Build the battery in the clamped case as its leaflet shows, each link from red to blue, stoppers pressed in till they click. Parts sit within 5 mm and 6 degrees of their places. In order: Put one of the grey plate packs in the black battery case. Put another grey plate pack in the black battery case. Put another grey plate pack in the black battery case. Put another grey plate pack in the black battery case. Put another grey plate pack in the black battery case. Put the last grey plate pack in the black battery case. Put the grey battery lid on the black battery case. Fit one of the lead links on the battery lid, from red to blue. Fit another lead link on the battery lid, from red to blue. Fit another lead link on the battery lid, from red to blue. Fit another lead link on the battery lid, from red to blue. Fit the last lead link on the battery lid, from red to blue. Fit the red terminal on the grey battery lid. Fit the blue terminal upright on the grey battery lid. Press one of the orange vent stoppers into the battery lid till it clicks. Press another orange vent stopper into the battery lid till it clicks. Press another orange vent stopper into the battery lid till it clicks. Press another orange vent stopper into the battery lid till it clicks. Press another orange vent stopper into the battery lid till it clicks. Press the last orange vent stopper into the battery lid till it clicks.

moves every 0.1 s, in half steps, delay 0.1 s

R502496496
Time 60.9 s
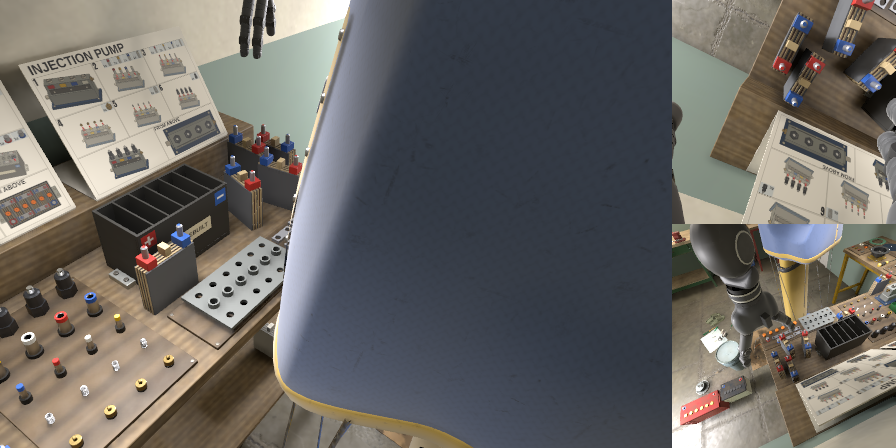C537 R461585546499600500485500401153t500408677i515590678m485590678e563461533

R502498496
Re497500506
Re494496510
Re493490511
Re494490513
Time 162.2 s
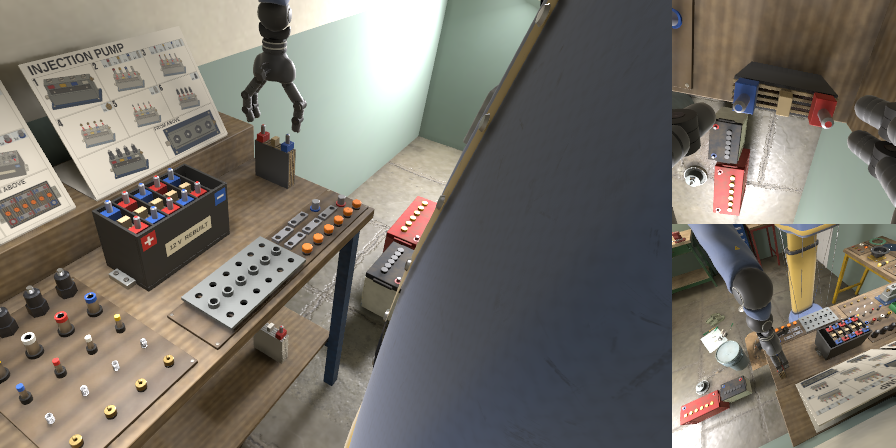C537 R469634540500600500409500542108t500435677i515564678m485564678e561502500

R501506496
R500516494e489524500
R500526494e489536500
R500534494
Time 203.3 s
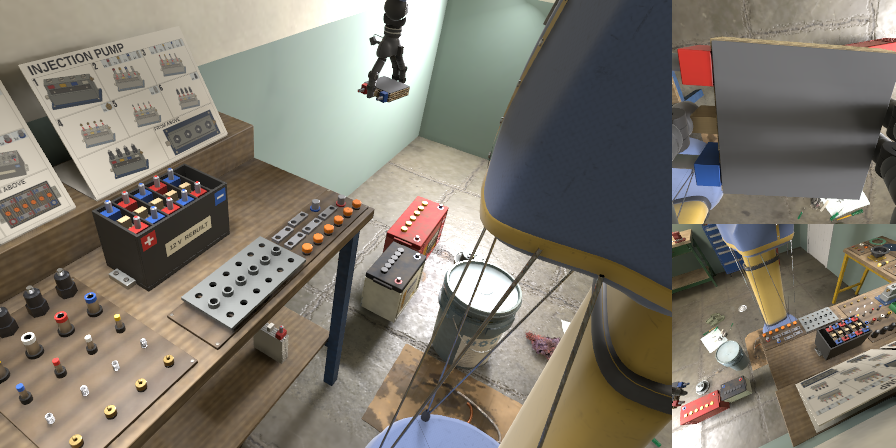C537 R555648652500600500569500572130t500423678i515575679m485575679e634511593

R474496458500498500500
R461498440
R449500423500496500500
R439502414
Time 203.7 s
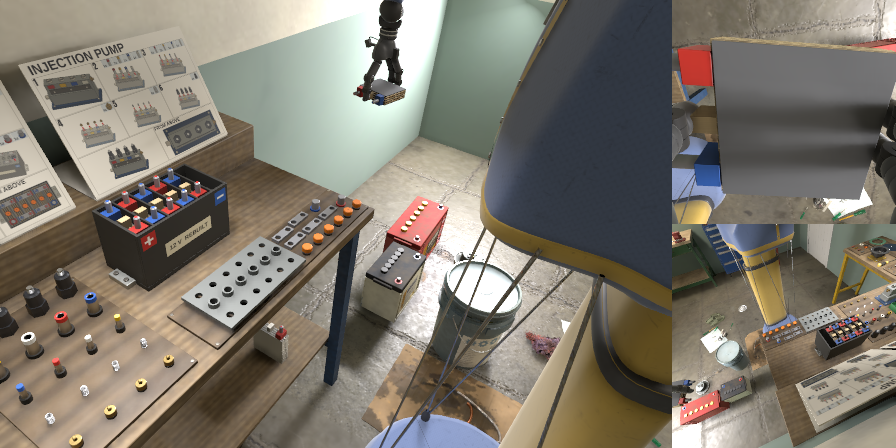C537 R549649644500600500569500573130t500423678i515575679m485575679e633511593

R437504409499496501500e451496505
R439504408497496500500
R439500408499496501500
R439502408499496501500
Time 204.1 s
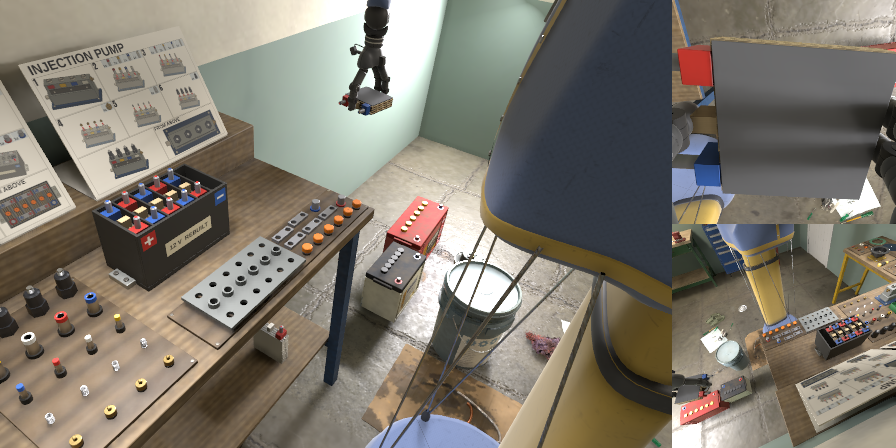C537 R536651626500600500567500575130t500423678i515575679m485575679e628511594

R440502412500496500500
R437502409499496499500e422504500
R437502409499496501500e422500500
R437500409499496501500
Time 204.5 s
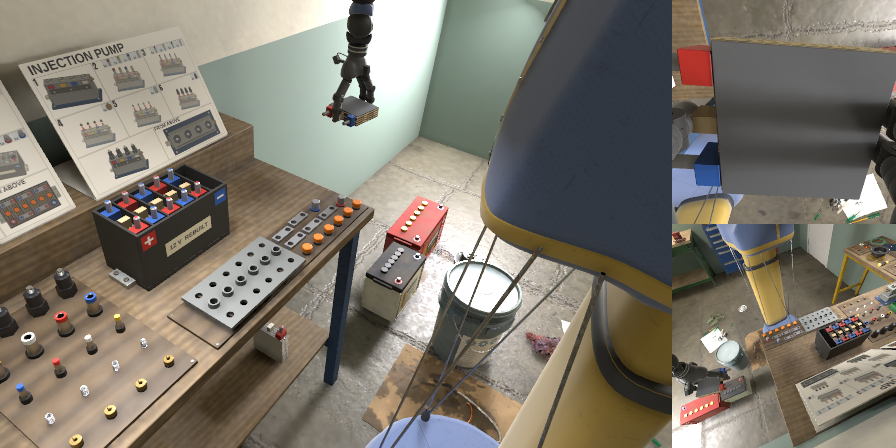C537 R523653607501600500565499576130t500423678i515575679m485575679e618512594

R440502409499494501500
R439500411
R440502409500496500500
R440502409500496500500
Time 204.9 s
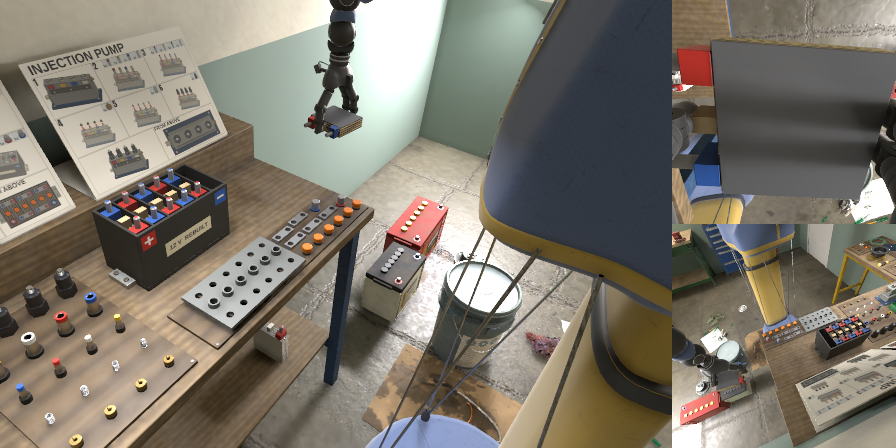C537 R509654588500600500562500578130t500423678i515575679m485575679e606513594

R439502408497494500500e399508484
R437502409e395506480
R436500411499496501500e398510477
R440502409500496500500e396512473
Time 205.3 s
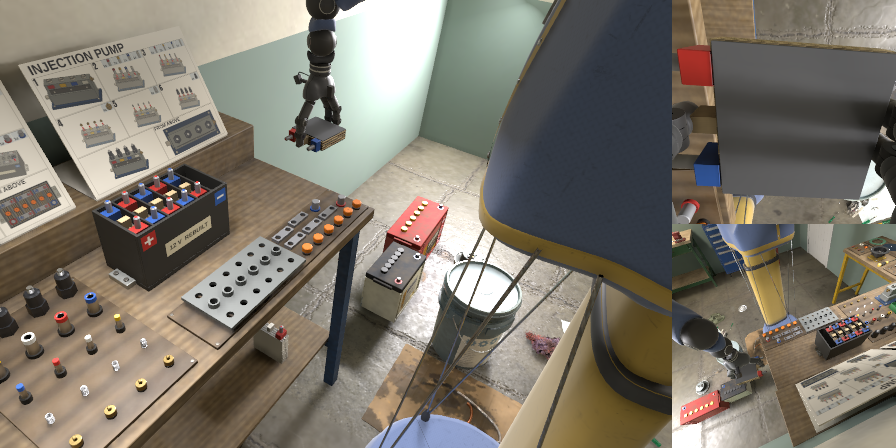C537 R496656569500600500560500580130t500423678i515575679m485575679e589515591

R440502409500496500500e395514468
R437500409499496501500e397514465
R439500411499496501500e394518460
R441502411500496500500e397518457
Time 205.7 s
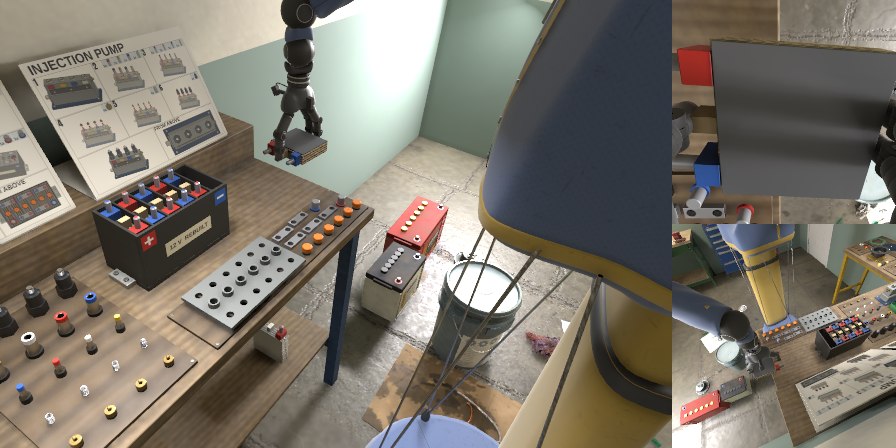C537 R482658550500600500558500582130t500423678i515575679m485575679e572517586

R442502414501496501500e400518454
R446506418500496503500e403520451
R452510429499496501500
R459518439
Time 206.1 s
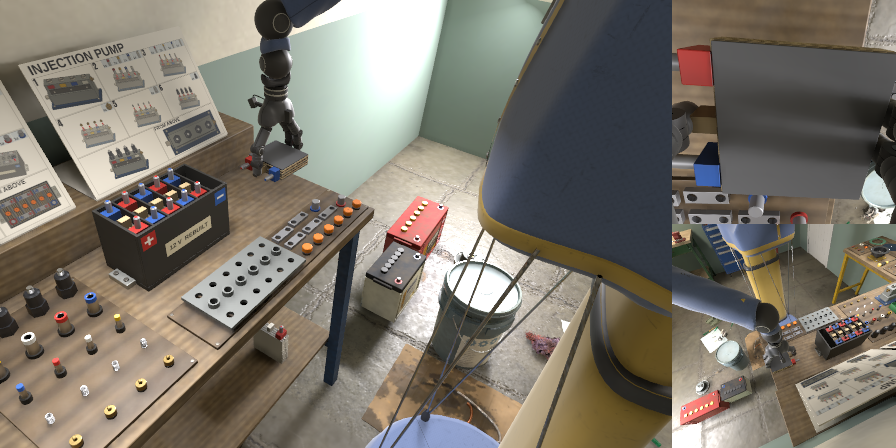C537 R470660532500600500556500583130t500423678i515575679m485575679e554520579

R468524450500498500500
R477530461501498501500
R485532472
R491532483
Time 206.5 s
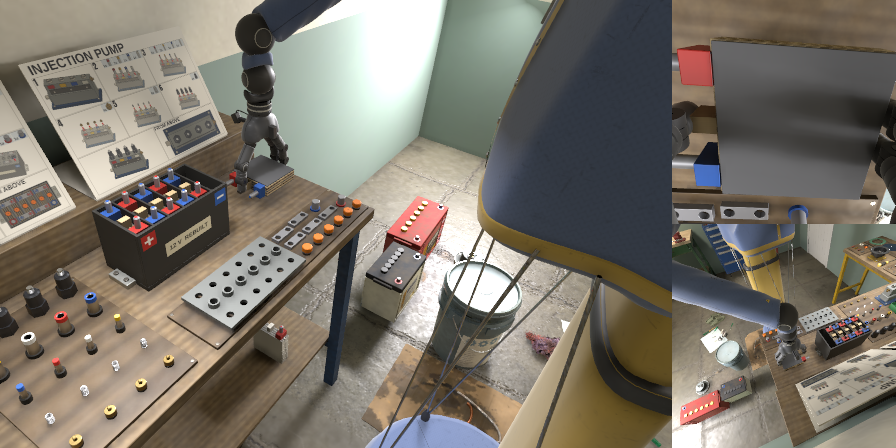C537 R462666520500600500554500584130t500423678i515575679m485575679e543526572

R497528492
R501524499
R501514501
R503508500
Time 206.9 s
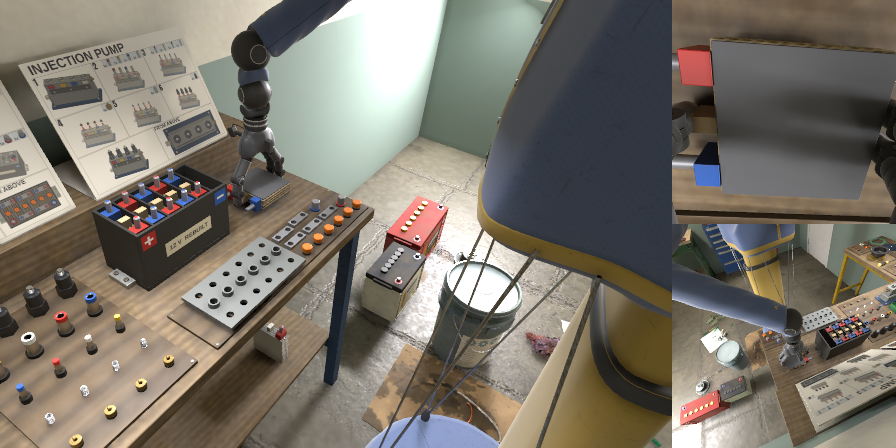C537 R460674518500600500554500584130t500423678i515575679m485575679e540531569

R503502500500498500500
R503498500
hold
R503496500499500501500
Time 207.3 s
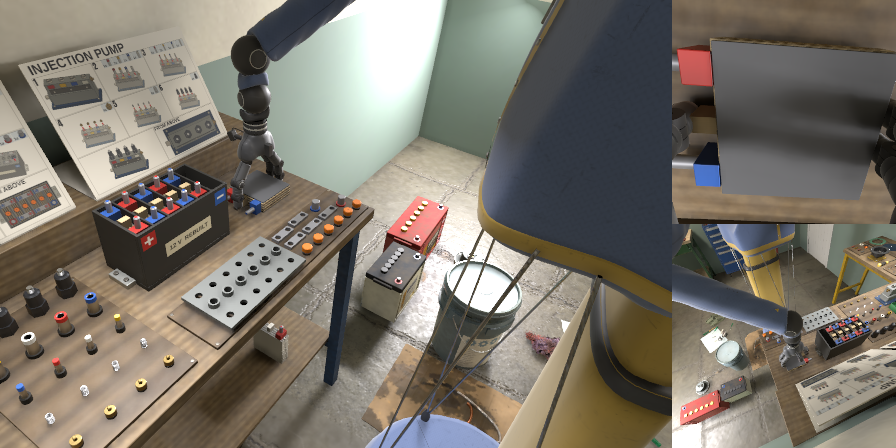C537 R460676518500600500553500584130t500423678i515575679m485575679e540532568

hold
hold
R503492500
hold
hold
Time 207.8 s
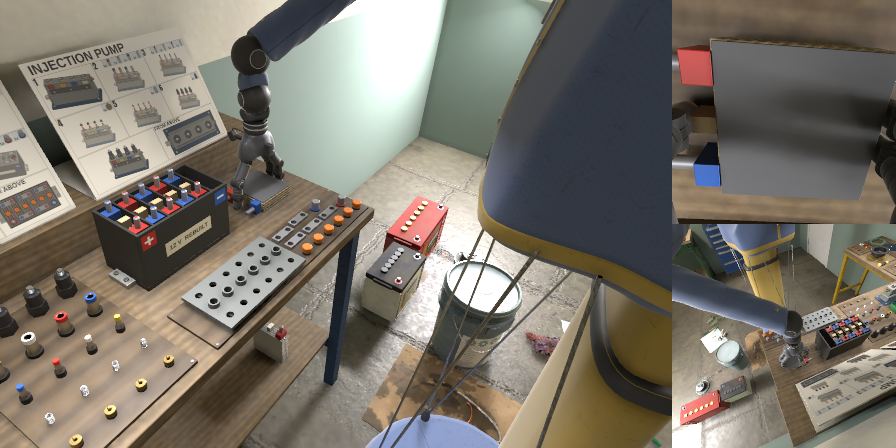C537 R460676518500600500553500585130t500423678i515575679m485575679e540532568

hold
R501500501500500500500t500530502i500472502m500473502
Rt500514502i500488502m500488502
Rt500499500i500501500m500501500
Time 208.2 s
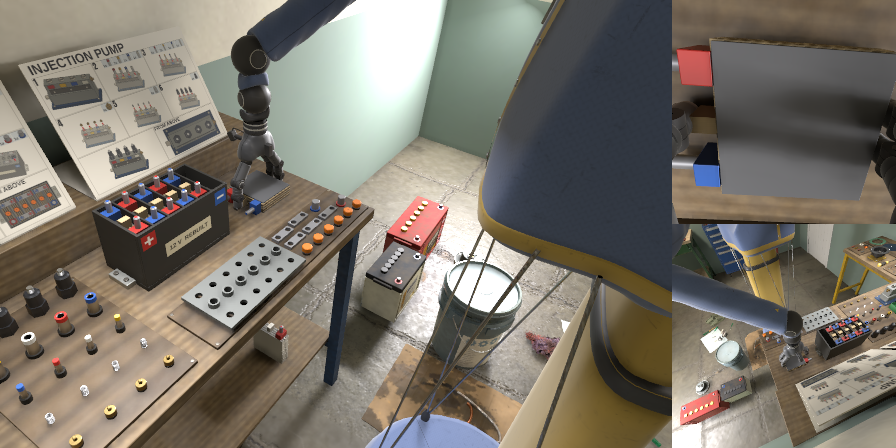C537 R460676518500600500553500584130t500423678i515575679m485575679e540532568

Rt500499500i500502500m500502500
Rt500498500i500503500m500503500
R504500501t500497500i500503500m500503500
Rt500490500i500509500m500509500
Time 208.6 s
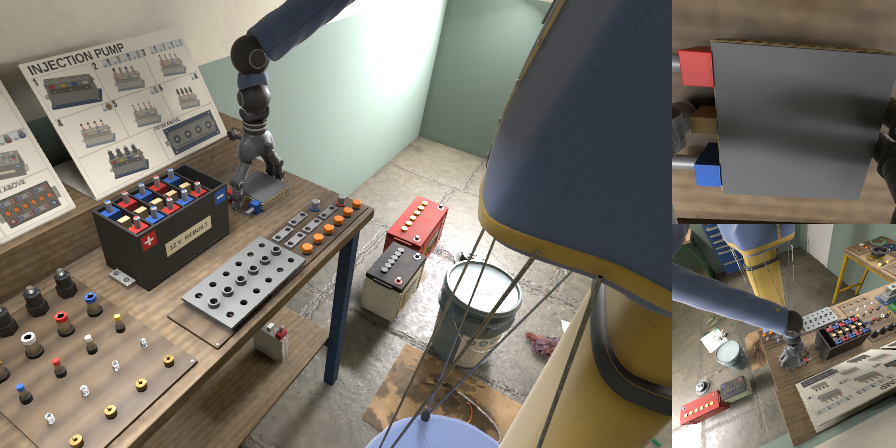C537 R460676518500600500554500584136t500420677i515578679m485578679e539532568

Rt500490500i500511500m500511500
Rt500492500
hold
Rt500499500i500501500m500501500
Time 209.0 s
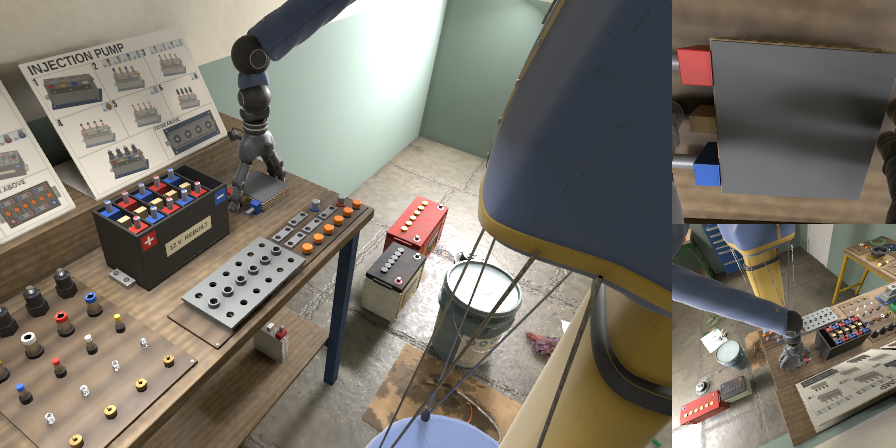C537 R460676518500600500553500585153t500408677i515590678m485590679e540532568

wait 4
R504500501
R506498503
hold
hold
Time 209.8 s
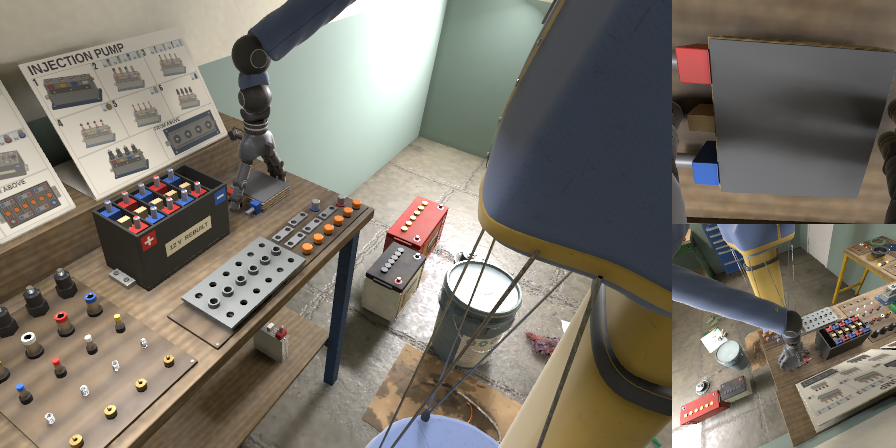C537 R461676518500600500553500584153t500408677i515591678m485591678e540532568

hold
R503488500
R501472501
R501454501501504501500
R503448500501510501500t500504500i500496500m500496500
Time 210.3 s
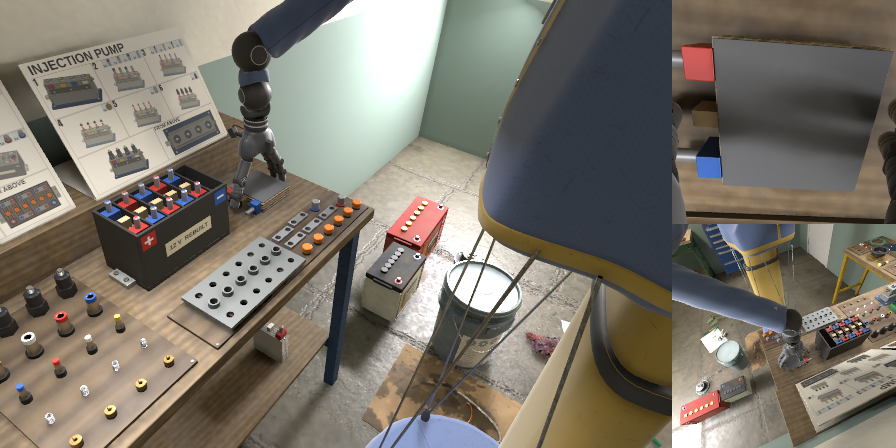C537 R460673518500600500553500584153t500408677i515591678m485591678e541530569

R501456499504526507500t500505500i500495500m500495500
R500474494509540511500t500504499
R500490492513552512500t500501500i500499500m500499500
R498496490516560512500t500511503i500491502m500491502
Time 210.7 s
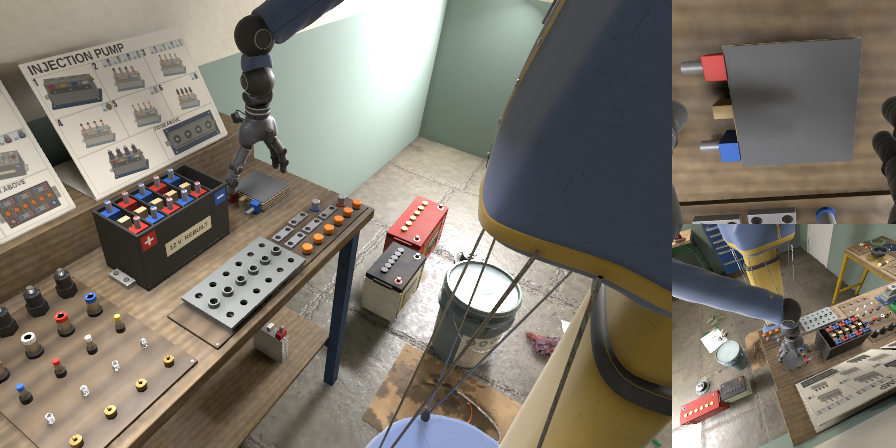C537 R460664517495600504567500574150t500413677i515586679m485586679e543527571

R497498489517564511500t500503501i500497501m500498501e450518463
R497500489521566509500t500511502i500492502m500492502e434518450
R497500489523566508500t500494497i500504498m500504498e419516437
R495502487523566505500t500494498e395492416
